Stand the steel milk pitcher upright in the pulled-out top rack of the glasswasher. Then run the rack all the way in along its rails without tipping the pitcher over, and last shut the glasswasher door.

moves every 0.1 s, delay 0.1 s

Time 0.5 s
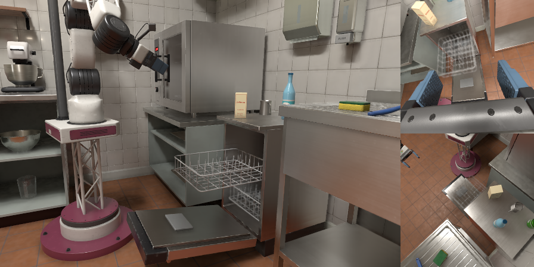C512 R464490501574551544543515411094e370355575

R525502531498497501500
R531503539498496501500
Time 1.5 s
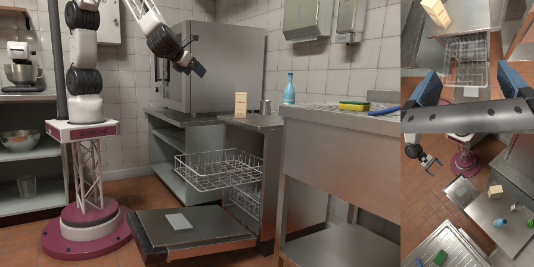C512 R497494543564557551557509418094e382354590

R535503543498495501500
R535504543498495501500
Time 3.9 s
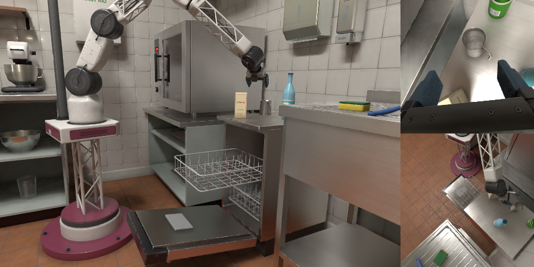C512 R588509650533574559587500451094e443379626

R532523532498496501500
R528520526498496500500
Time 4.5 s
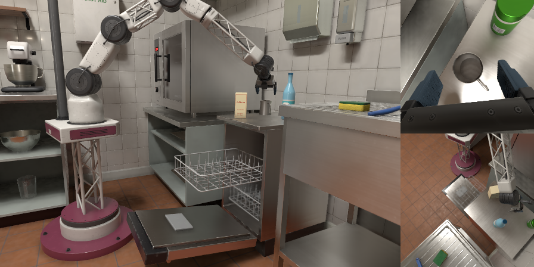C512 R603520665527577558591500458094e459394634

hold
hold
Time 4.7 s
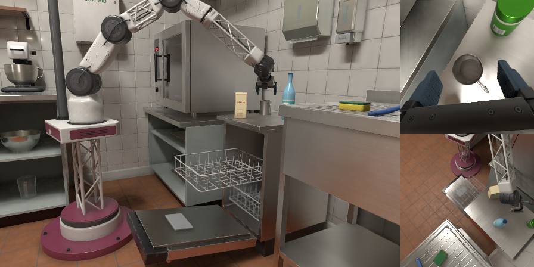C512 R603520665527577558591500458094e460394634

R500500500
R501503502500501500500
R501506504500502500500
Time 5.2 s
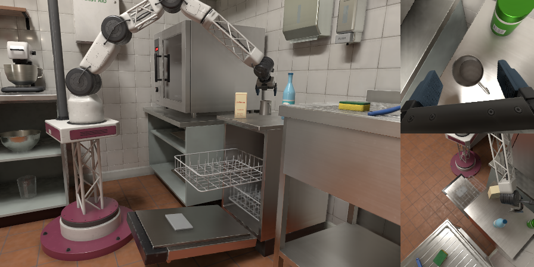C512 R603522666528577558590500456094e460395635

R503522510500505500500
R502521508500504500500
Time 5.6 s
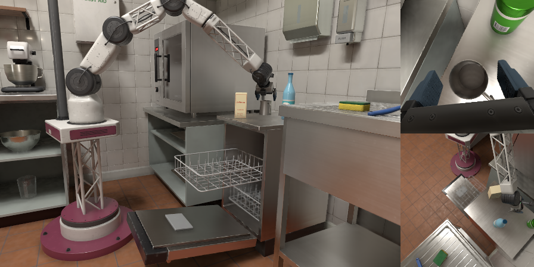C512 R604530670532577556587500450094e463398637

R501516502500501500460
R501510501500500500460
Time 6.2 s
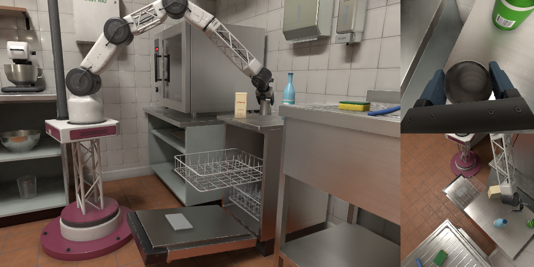C512 R605536671532577555586500449069e465402638

R500500500500500500490
R500500500500500500490
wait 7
R499495500
R498490499
R496480498
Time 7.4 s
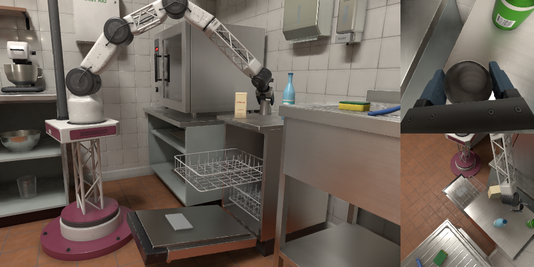C512 R605536671532577555586500449069e465401638

R492474498
R482473500
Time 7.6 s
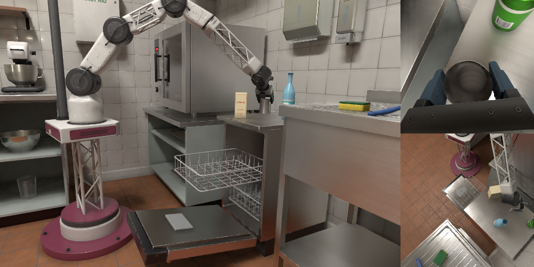C512 R604532671532577555586500449069e463399638

R471480503
R460487507
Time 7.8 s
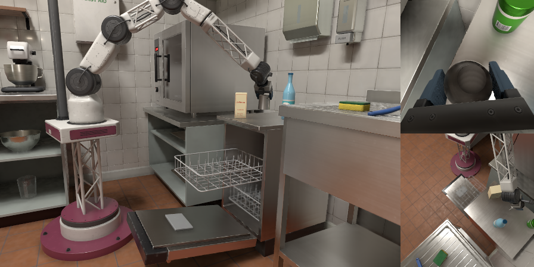C512 R601527671532577555586500449069e459394638

R452493509500499500500
R447498510
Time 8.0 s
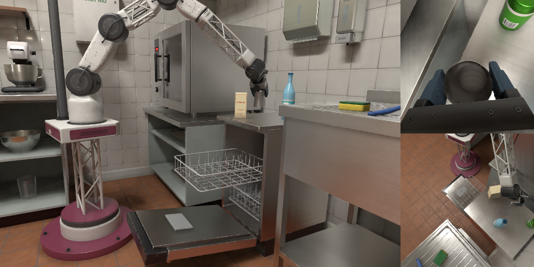C512 R593523672533577555586500449069e453389638

R447500508
R446503507
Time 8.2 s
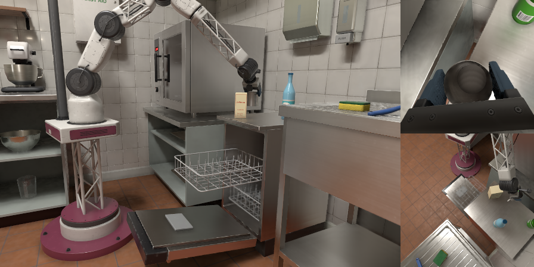C512 R582523674533576556586500450069e446383639

R447503506e472477502
R446505504
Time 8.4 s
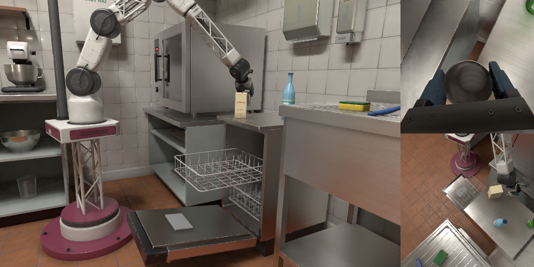C512 R573523675533576556586500450069e440379640

R447505502
R447507500
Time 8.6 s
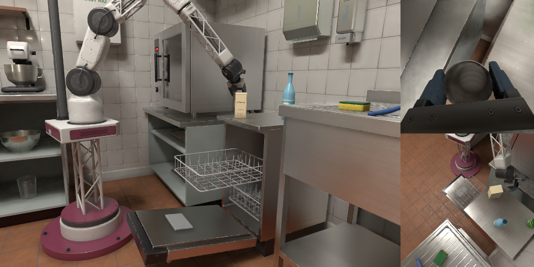C512 R559524677533576556586500450069e434374640

R447508498500499500500
R447511495
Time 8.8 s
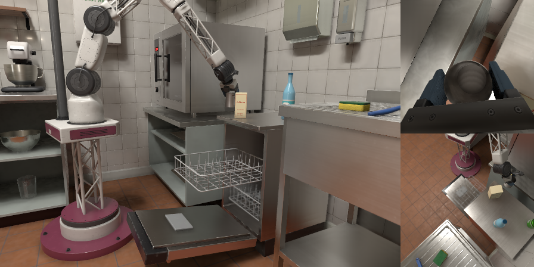C512 R548526677533576556586500450069e428371640

R448512492
R450515488
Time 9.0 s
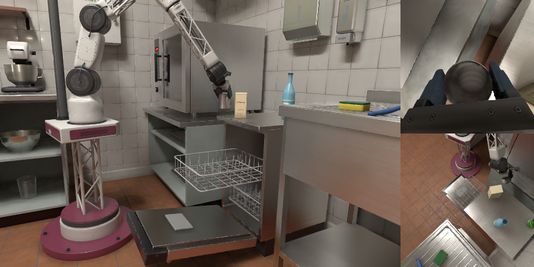C512 R537528676532576556587499450069e422368640

R452518485
R458523479
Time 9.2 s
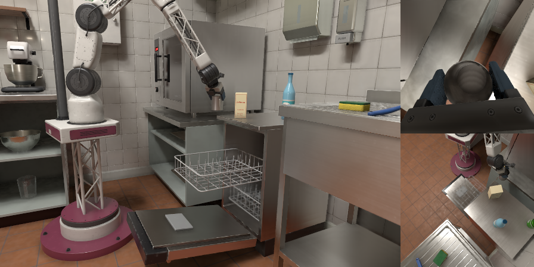C512 R526531674532576556587499450069e417367639

R465526473
R475529466500499501500
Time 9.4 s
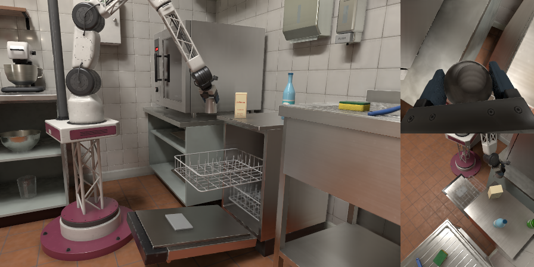C512 R517535670532576556587500450069e414367637

R484530461
R492530457
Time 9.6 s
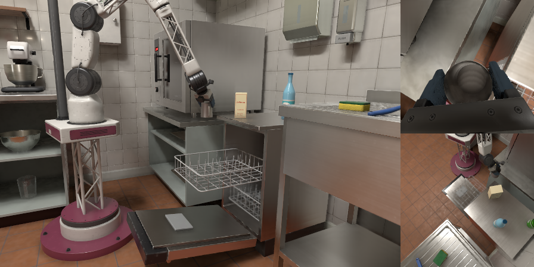C512 R511542663532576556587500451069e415369633

R497530455
R501530455
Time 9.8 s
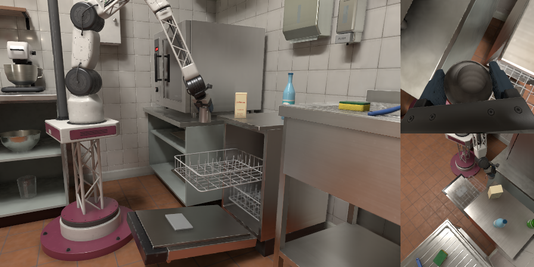C512 R509548654531576556587500451069e418373629

R504530456
R506532457
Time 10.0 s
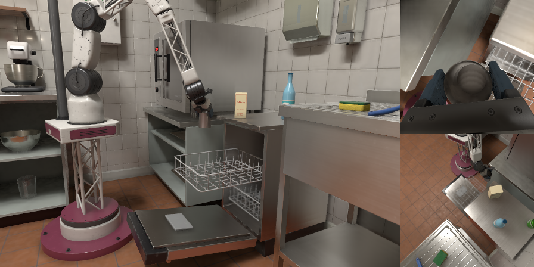C512 R509554644531576557587500451069e423377623

R506533459
R506535462
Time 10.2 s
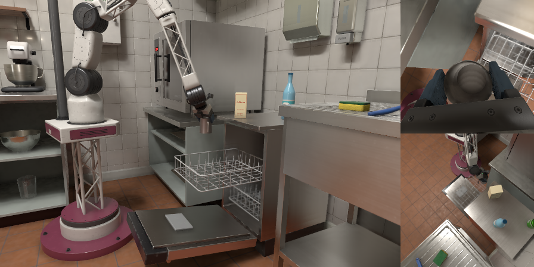C512 R510561635531576556587500451069e428382618

R507536467
R504537478
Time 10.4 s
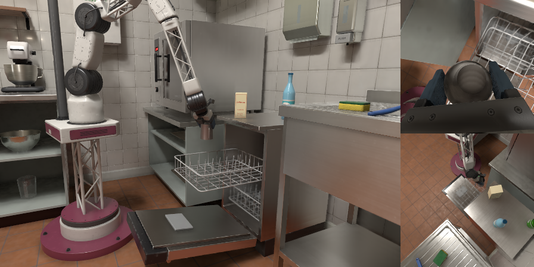C512 R512568627531576557587500451069e433387612

R501534489
R501524496
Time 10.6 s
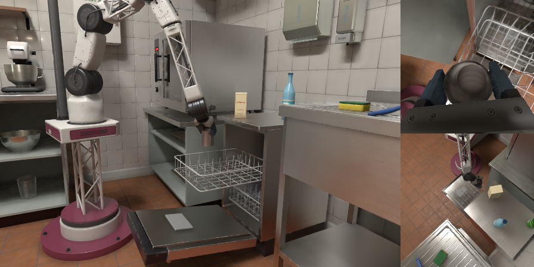C512 R513576622531576557587501451069e438394608

R500515499
hold
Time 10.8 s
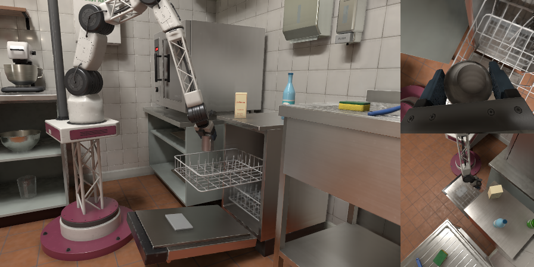C512 R513582621531577556587501451069e442398606

R500502500
hold
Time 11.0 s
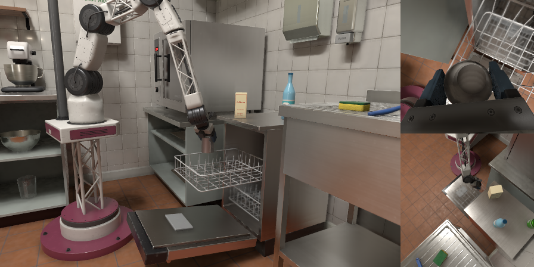C512 R513584621531577556587500451069e442400606

hold
hold
R500504500
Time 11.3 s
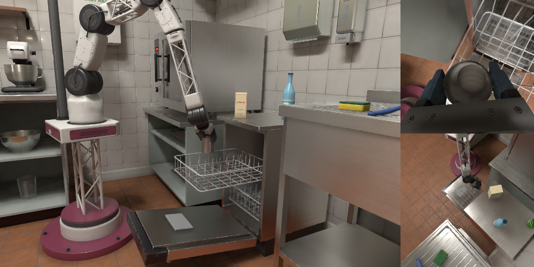C512 R513584621531577556587500451069e443400606

R500510500
R500520500
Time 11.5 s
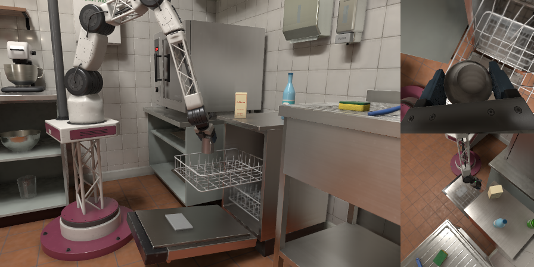C512 R513584621531577556587500451069e443400606

R500529500
R500536500
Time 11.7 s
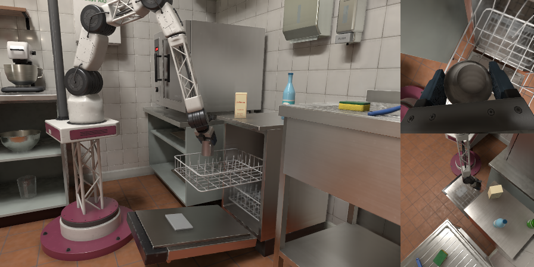C512 R513590621531577556587500451069e445403605

R500536500
R500529500
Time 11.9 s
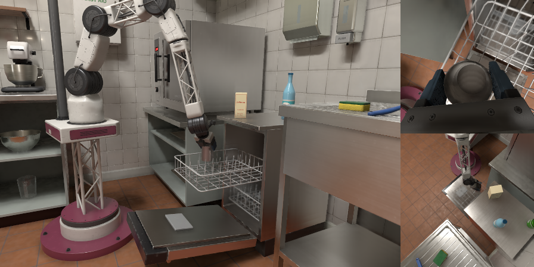C512 R513598621531577556587500451069e449409605

R499522500
R500514500
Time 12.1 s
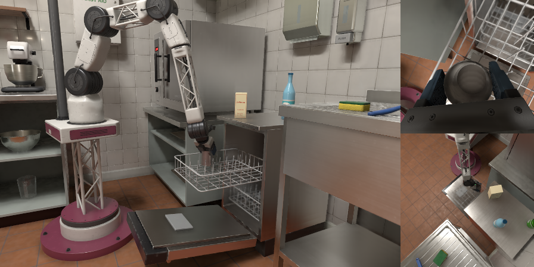C512 R513603621531577556587500451069e452415604

R499511500
R500507500
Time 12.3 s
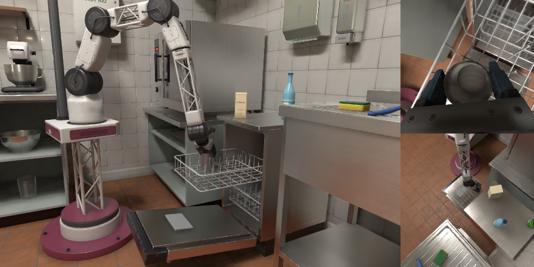C512 R513606621531577556587500451069e453418603

R501506499
hold
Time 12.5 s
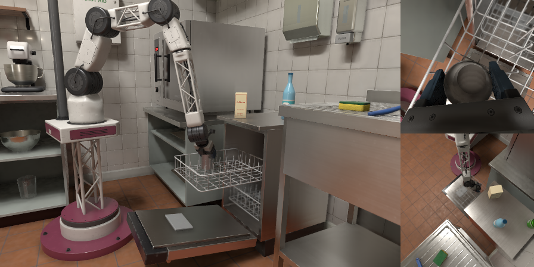C512 R513608621531577556587500451069e454419603

R500501500
hold
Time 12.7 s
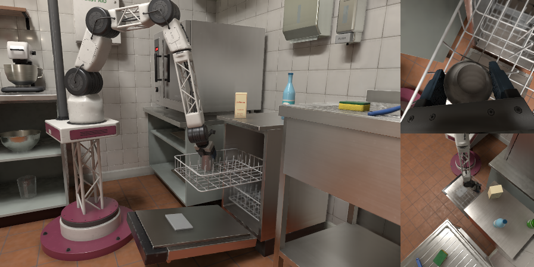C512 R513609621531577556587500451069e455420603

hold
hold
R500501500
R500503500
R500500500
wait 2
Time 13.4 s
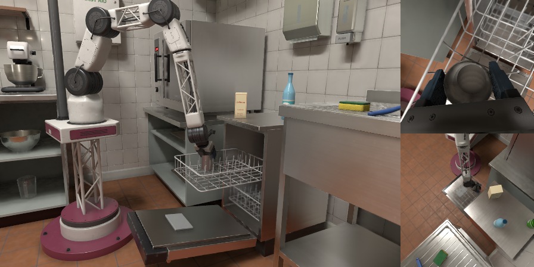C512 R513609621531577556587500451069e455420603

hold
hold
hold
R500500500500500500513
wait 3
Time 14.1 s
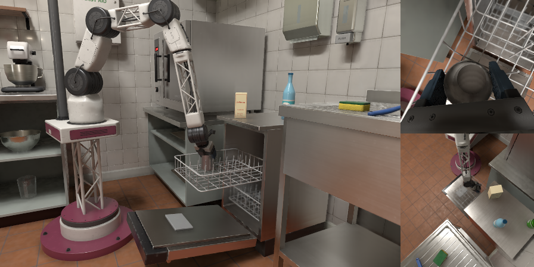C512 R513609621531577556587500451069e455420603

hold
hold
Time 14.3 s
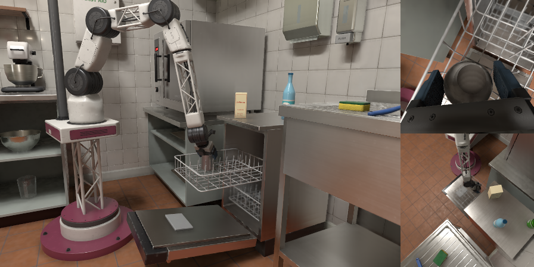C512 R513609621531577556587500451082e455420603

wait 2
R500495500
R500488500499499499500
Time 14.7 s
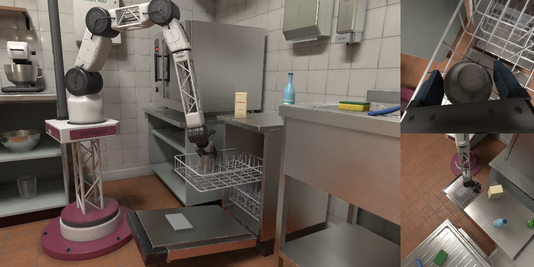C512 R513609621531577556587500451082e455420603

R499478499
R498471496498498498460
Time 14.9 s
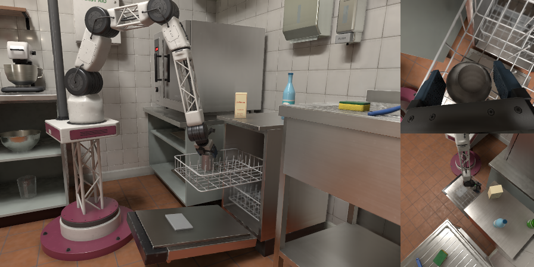C512 R513605621531577556588499452082e453418604

R493473490496496497460
R487480483494495495460
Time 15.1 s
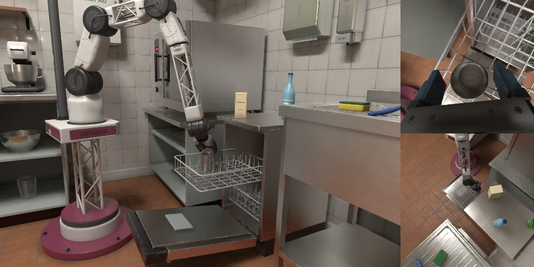C512 R512599619532577555588497453082e450413604

R480490475492493493500
R475497467491491491500
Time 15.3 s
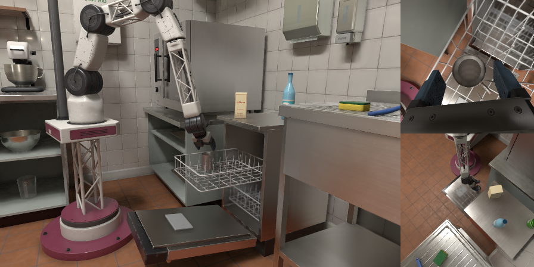C512 R509595615533578553590491457080e446408603

R473500463490490490460
R472500462489490489460
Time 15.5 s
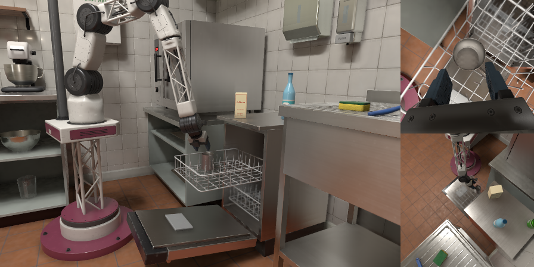C512 R503595608535580550592482465051e441407600

R471500461488490489460
R471500461488490489460
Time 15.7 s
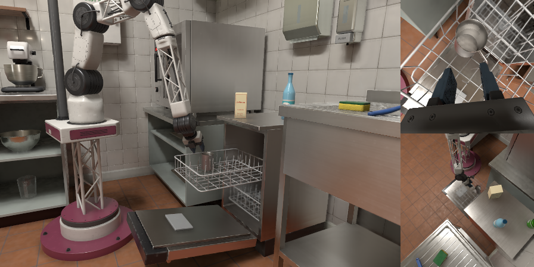C512 R497595600538580546592472473042e434406596

R471501462488489489463
R471501462488489490500
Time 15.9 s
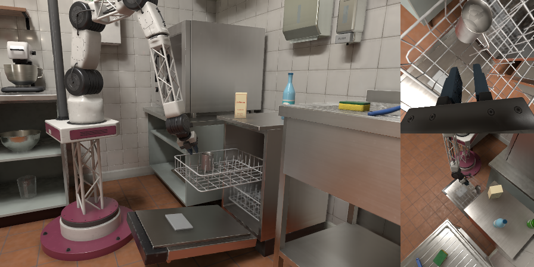C512 R493595594540581543591465481022e427406592

R471500461488490490500
R472501462488490489500
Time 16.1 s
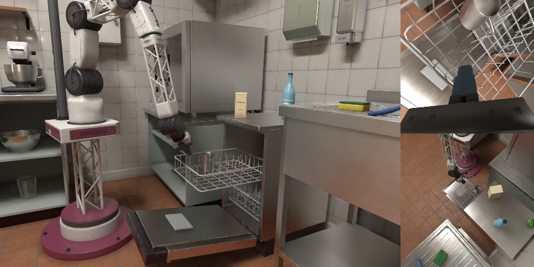C512 R485595584544581538589454494000e420406589

R475506466488490489500
R480513471488490489500
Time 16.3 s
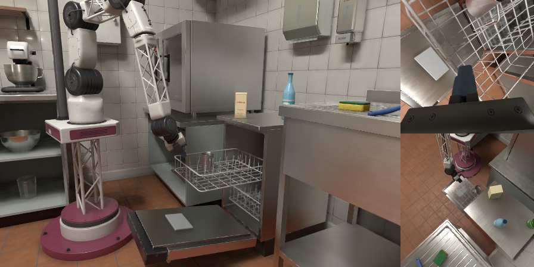C512 R479596576548580535585447505000e413407586

R487523480489490490500
R494530488489490491500e493532496
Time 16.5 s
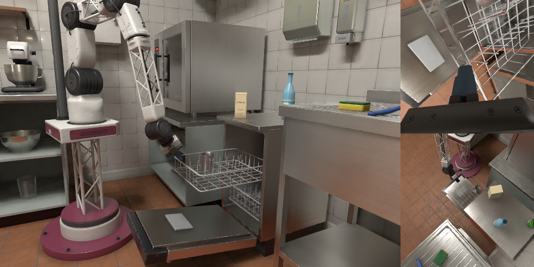C512 R475599570552579532580441516000e407411585

R500532495491492492500e498533499
R503529499493495493500e500530501
